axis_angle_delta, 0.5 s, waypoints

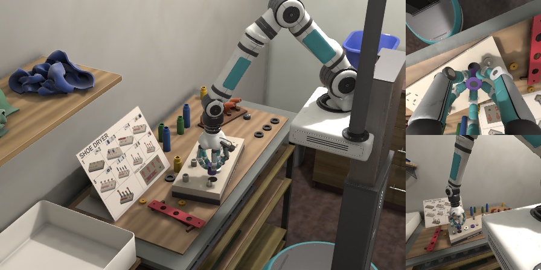R 417 307 131, 0 -1 -100, 96 27 0, 28, tips 0 -21 147, 21 -7 146, 14 18 147, -13 18 147, -21 -6 147. Base. Camera -364 1903 1370, 39 -75 -53, -89 -46 0

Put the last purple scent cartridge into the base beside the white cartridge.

position: -0.5 0.3 -1.6; rotation: 0.13 -0.19 -0.97 0.3; gripper: 1.4; thumb: 0.0 1.0 -0.5; index: -1.2 0.5 -0.7; middle: -0.8 -1.1 -0.7; ring: 0.9 -1.4 -0.8; little: 1.3 0.4 -0.7
base: 0.0 0.0 0.0
